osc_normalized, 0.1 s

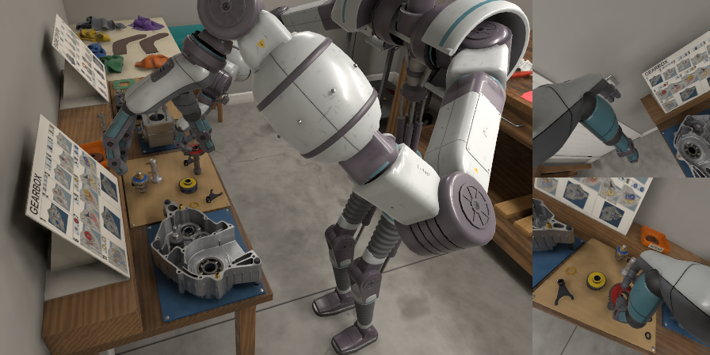R 580 -304 105, -6 15 -99, 100 0 -6, 11, tips 24 36 134, 26 78 136, 9 56 79. L 730 302 521, 0 0 -100, -100 0 0, 119, tips 22 14 152, 30 -130 154, 6 -130 154. Base. Camera 773 870 895, -29 -74 -61, -94 35 3

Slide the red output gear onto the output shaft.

[0.002, 0.005, -0.014, 0.003, 0.006, 0.000, 1.00, 0.000, 0.000, 0.000, 0.000, 0.000, 0.000, 0.000, 0.000, 0.000, 0.000, 0.000, 0.000, 0.000, 0.000, 0.000, -1.00, 0.000, 0.000, 0.000, 0.000, 0.000, 0.000, 0.000, 0.000, 0.000, 0.000, 0.000, 0.000]
